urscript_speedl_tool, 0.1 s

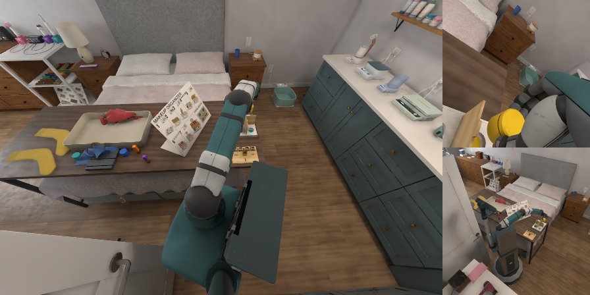R 207 689 847, 5 100 -2, 29 0 96, 38, tips 15 18 124, 21 71 125, 3 71 125. Base. Head -70 55. Camera 1648, 0 82 57, 100 0 0

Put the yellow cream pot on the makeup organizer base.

speedl(in_tool([0.000, 0.000, 0.000, 0.00, 0.00, 0.00]), a=5)
rq_move(194)
set_thumb([0.000, 0.000, 0.000])
set_index([0.000, 0.000, 0.000])
set_middle([0.000, 0.000, 0.000])
set_base([0.000, 0.000, 0.00])
set_head([0.00, 0.00])
